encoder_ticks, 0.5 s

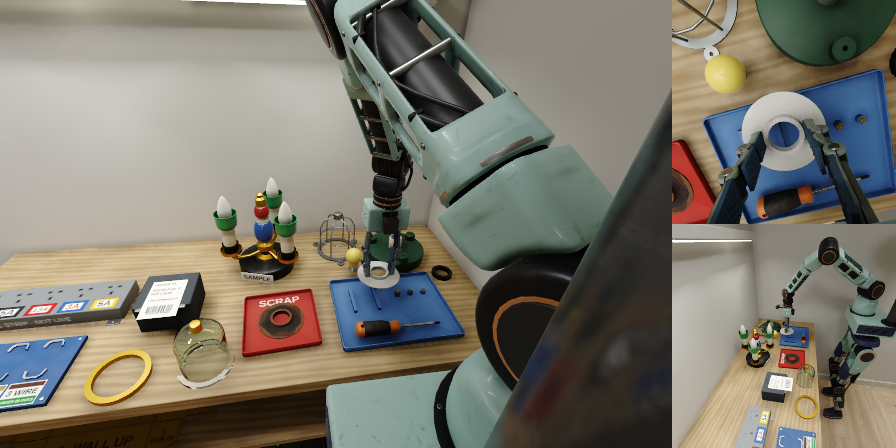R joints -25 54 -36 103 49 40 -40, 521 -20 81, 0 0 -100, 1 -100 0, 51. Torso joints 453. Base. Camera -87 187 580, 85 -13 -51, -14 -99 2
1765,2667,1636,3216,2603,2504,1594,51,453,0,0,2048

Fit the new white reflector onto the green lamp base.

1878,2760,1593,2945,2555,2667,1636,46,454,0,0,2048
